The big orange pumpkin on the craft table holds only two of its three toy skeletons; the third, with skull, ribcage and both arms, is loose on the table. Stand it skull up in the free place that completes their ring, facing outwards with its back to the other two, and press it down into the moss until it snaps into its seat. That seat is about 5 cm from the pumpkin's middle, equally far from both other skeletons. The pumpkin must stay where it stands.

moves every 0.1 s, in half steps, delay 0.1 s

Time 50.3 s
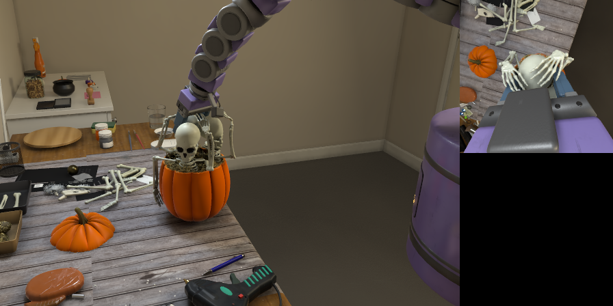C523 R469598529468589533572500569061e525501483

R502496499500500500500
hold
hold
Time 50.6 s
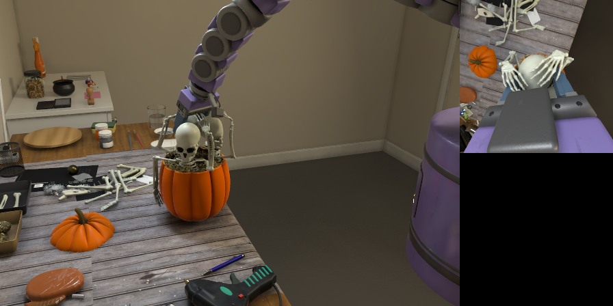C523 R469598529468589533572500569061e525500483

hold
R502496499500500500511
hold
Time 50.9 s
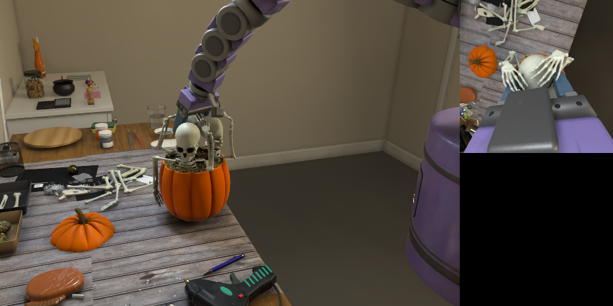C523 R469598529468589533572500569065e525500483

hold
hold
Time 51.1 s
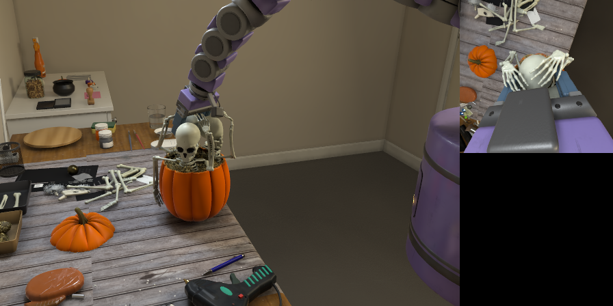C523 R469598528468589533572500569072e525500483

R503496501
R507488496
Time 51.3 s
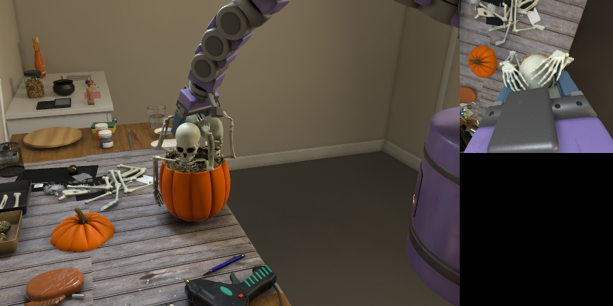C523 R469598529468589533572500569072e525500483

R513474490499500498500
R517454486
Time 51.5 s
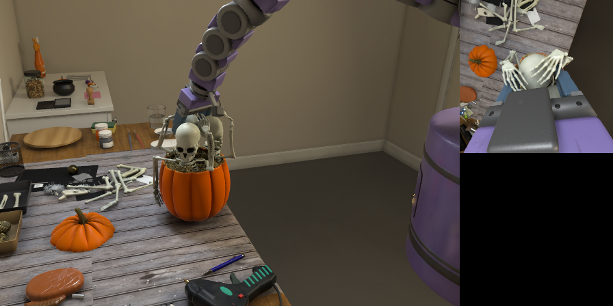C523 R471594527469589532572500569072e525498482

R518440483
R520428479
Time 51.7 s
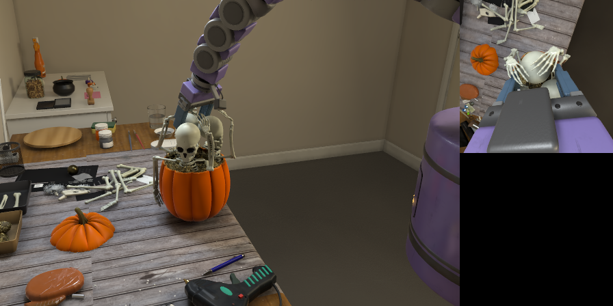C523 R472590526469589532572500569072e527492480

R522414478
R521406481
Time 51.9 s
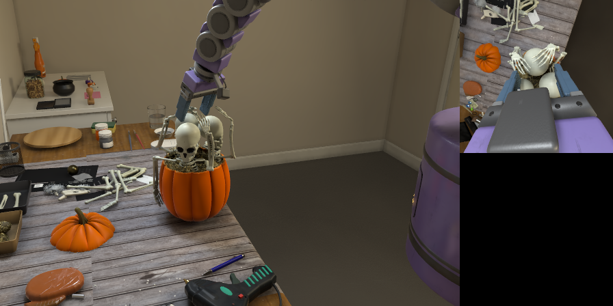C523 R474581523469589532572500570072e529484477

R519404485
R515420487
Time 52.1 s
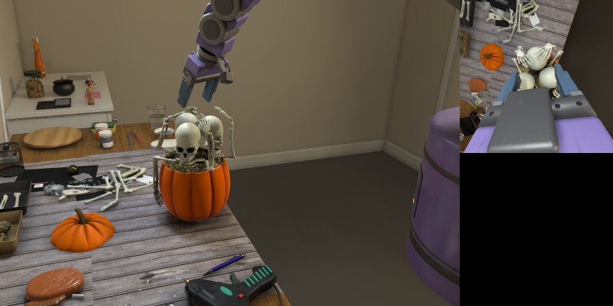C523 R476571522468589533572500570072e532475474

R510434490
R508464493
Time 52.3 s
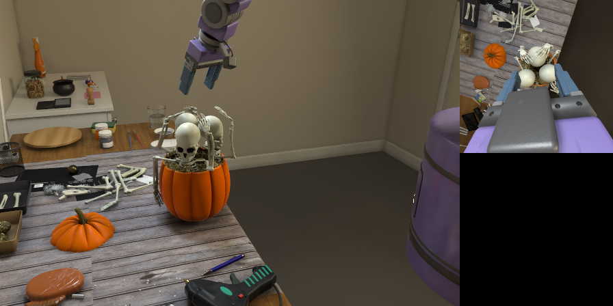C523 R477563520469589532572500570072e535470472

R504486500
hold
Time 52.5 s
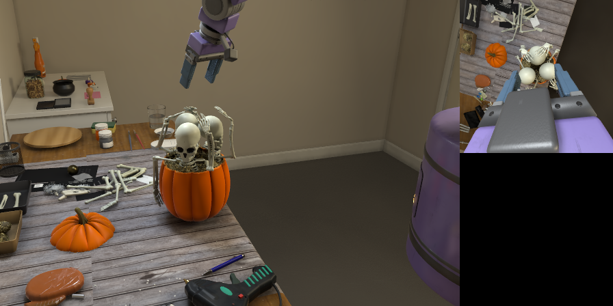C523 R477562520469589532572500570072e535469472

hold
hold
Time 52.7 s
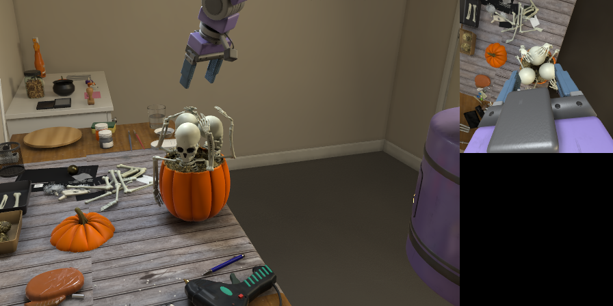C523 R477562520469589532572500570072e535469472

hold
hold
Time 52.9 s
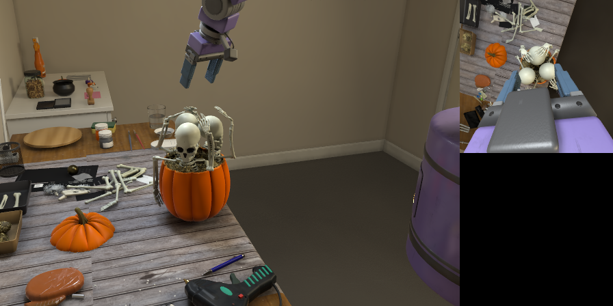C523 R477562520469589532572500570072e535469472

hold
hold
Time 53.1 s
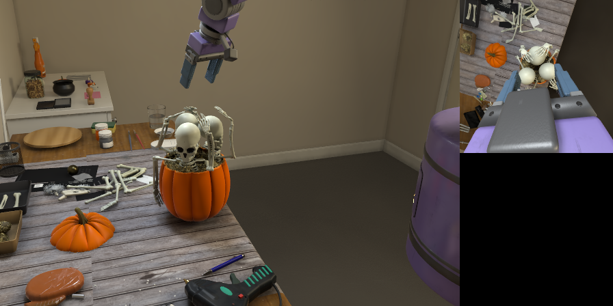C523 R477562520469589532572500570072e535469472

R502496499
hold
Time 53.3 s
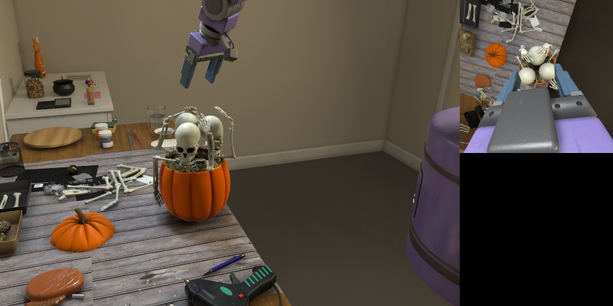C523 R477562520469589532572500570072e535469472

done
